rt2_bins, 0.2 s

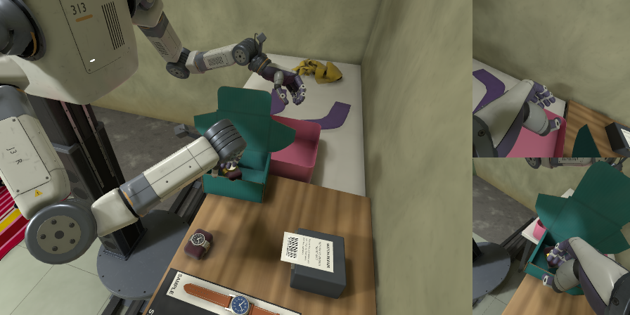R 396 -6 915, -20 -2 -98, -8 100 0, 30, tips 15 26 123, 21 69 125, 4 72 125, -12 70 122, -27 72 109. L 553 259 1023, 47 -67 -58, -82 -57 0, 34, tips 15 -22 124, 21 -71 126, 4 -71 125, -12 -72 122, -27 -73 109. Base. Camera 613 -511 1443, -23 71 -66, 95 31 1

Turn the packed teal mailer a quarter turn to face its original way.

0 128 128 111 128 128 128 185 128 126 129 128 127 129 128 127 128 128 126 128 128 125 128 128 128 128 128 128 128 165 128 128 128 128 128 128 128 128 128 128 128 128 128 128 128 128 128 128
